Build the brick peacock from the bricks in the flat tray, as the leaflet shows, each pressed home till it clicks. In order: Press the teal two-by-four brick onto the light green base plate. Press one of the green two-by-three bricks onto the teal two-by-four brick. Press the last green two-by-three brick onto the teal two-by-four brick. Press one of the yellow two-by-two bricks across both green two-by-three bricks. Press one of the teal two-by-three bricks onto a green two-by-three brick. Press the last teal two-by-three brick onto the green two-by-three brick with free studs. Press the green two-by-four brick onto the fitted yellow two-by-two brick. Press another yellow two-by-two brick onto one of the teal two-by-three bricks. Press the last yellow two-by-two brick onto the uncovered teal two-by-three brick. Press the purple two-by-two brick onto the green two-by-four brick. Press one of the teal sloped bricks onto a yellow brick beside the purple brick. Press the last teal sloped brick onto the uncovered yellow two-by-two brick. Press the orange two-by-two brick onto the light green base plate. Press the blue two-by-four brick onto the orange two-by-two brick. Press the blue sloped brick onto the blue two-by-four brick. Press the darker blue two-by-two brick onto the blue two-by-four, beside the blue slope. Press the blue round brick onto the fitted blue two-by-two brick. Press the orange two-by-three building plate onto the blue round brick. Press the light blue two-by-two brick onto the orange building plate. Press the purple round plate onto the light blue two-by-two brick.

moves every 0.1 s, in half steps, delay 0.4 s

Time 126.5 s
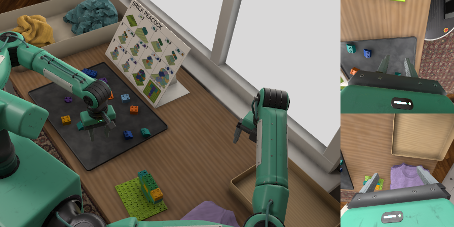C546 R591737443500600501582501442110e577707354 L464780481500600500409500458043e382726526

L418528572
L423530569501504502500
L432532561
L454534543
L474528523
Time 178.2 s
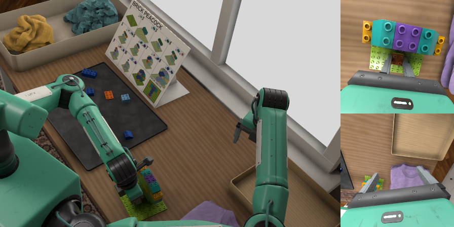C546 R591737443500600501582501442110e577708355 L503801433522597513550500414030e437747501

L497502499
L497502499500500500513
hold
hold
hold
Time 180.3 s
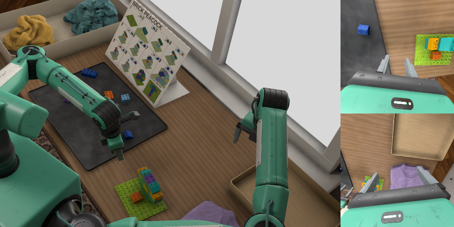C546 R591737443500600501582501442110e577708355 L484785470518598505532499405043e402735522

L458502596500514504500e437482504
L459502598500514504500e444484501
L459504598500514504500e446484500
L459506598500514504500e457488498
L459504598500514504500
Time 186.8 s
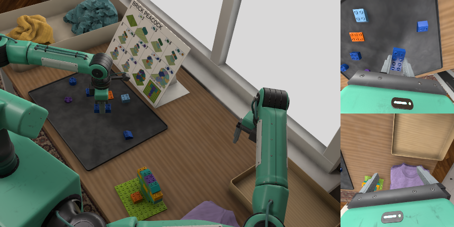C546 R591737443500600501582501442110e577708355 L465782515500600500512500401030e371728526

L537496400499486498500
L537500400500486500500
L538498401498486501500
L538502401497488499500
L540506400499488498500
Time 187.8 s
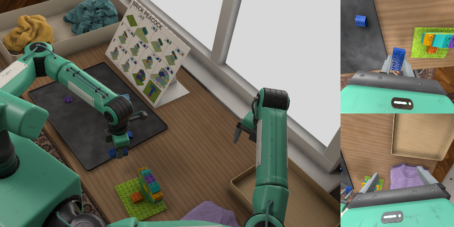C546 R592737443500600501582501442110e577708355 L486780461500600500537500407030e410729519

L543548429499488498500
L535550450499490498500
L523540476
L511528495
L503514501
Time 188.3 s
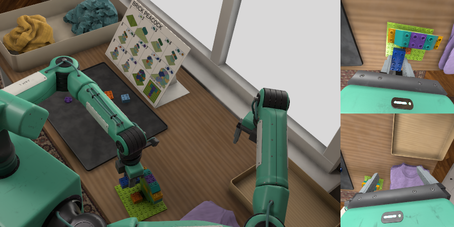C546 R592737443500600501582501442110e577708355 L498786436499600500548500412030e433732507

L498506501
hold
hold
hold
hold
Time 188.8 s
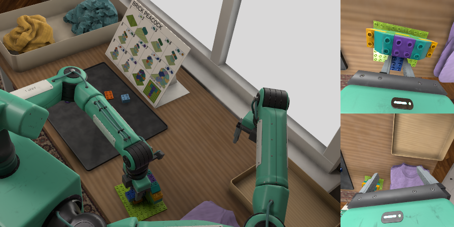C546 R591737443500600501582501442110e577708355 L502794432500600499551499414030e440738501

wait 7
L499504503
L503506505498500501500
L503506505
L501506502
L498508501
L497510499
L497512499
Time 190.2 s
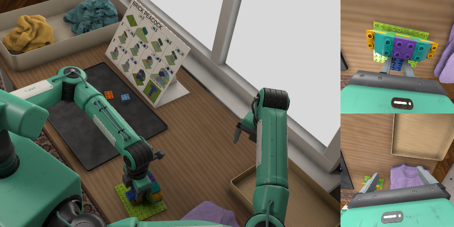C546 R592737443500600501582501442110e577708355 L503794432499600499551499414030e439738501

L497516499
L499522498
L499528498
hold
L497520499
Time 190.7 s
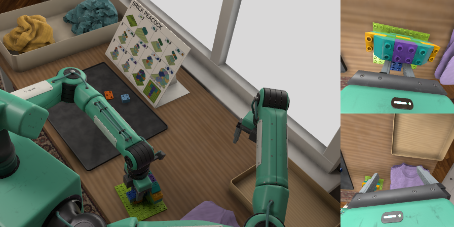C546 R591737443500600501582501442110e577708355 L503796433499600498551499414030e439739501

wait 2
L497512499
L497504499
L497502499
L497502499500500500513
hold
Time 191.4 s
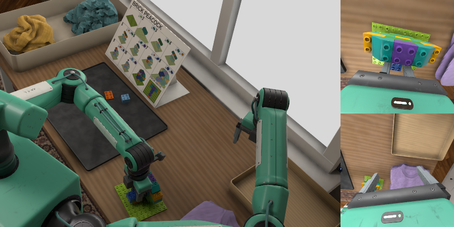C546 R591737443500600501582501442110e577708355 L503797433499600499551499414030e439740501

hold
hold
L498498501
L498480501
L498458501
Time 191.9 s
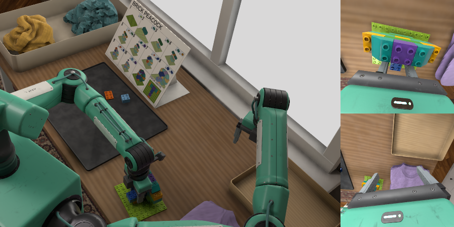C546 R592737443500600501582501442110e577708355 L503797433499600499551499414043e439740501

L498432504e503452505
L497412514500502500500e497440511
L492404533502504499500
L485412556500506500500
L480434578500506500500
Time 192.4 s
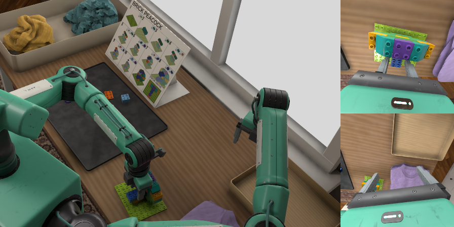C546 R592737443500600501582501442110e577708355 L503791433499600499551499414043e439737501

L477460596500504500500
L475484605500504500500
L476500609500504500500
L474514610503504501500
L475522607503504501500
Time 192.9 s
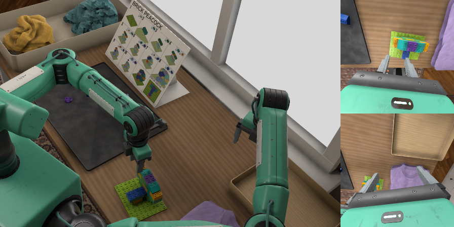C546 R591737443500600501582501442110e577708355 L501769447500600499547499412043e433725508

L475532605502504499500e434508527
L475540605502504499500e438510522
L475548597500506500500e447516516
L477560592e453522512
L482572574502504499500
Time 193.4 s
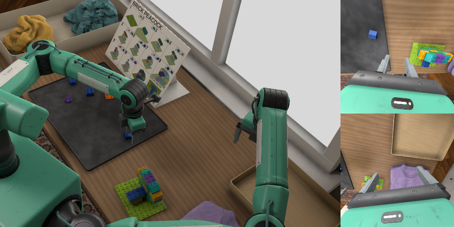C546 R592737443500600501582501442110e577708355 L495770476500600499543499410043e414726518

L487576555502504499500
L490566530
L495546510
L498526501
L499512498
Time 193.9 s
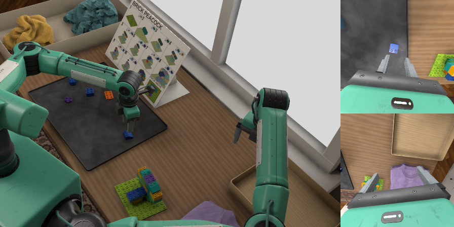C546 R592737443500600501582501442110e577708354 L490786500500600499540499408043e400732522

hold
hold
hold
L499516498
L501530497500502500500
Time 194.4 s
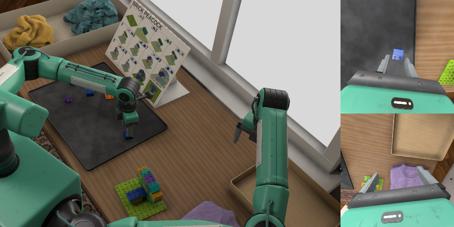C546 R592737443500600501582501442110e577708354 L490795503500600499539499408043e398737522

L501536497
L499532498
L499522498
hold
hold
L497502499500500500460
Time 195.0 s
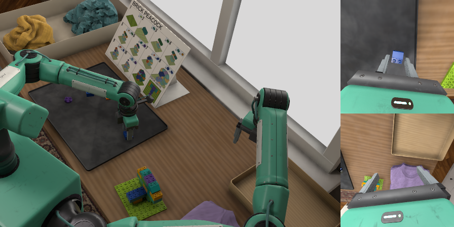C546 R592737443500600501582501442110e577708354 L490800503500600499538499408043e398740522

L497502499500500500460
L497502499500500500460
hold
L497498499
L499486498e502480503
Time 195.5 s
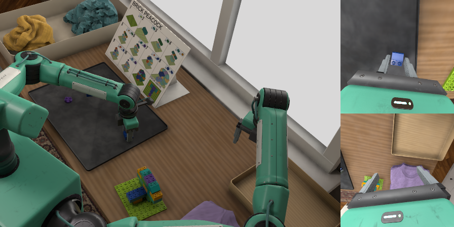C546 R592737443500600501582501442110e577708354 L490802503500600499538499408031e399741521

L499466494
L500444477502498499500
L501430460500496500500
L504426441500496500500
L504434427500496500500
L507444416500496500500
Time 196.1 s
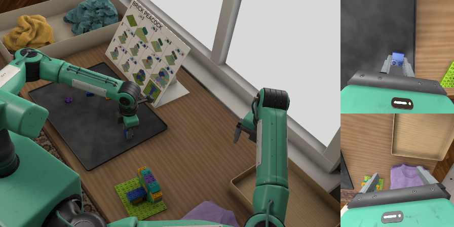C546 R592737443500600501582501442110e577708354 L490797501500600499539499408031e399739522

L507454409500494500500e545470489
L508462406500494500500e552470485
L508468403
L512476401497496499500
L514486400497494499500
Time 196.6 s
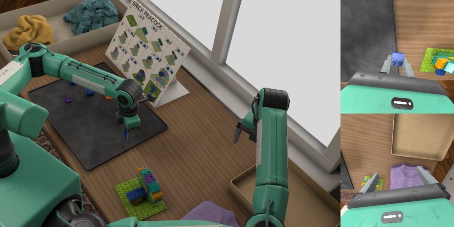C546 R592737443500600501582501442110e577708354 L492779483500600500542500409031e405731521

L515496399
L517504402500496500500
L523520404500496500500
L527538410499496498500
L527556434499496498500
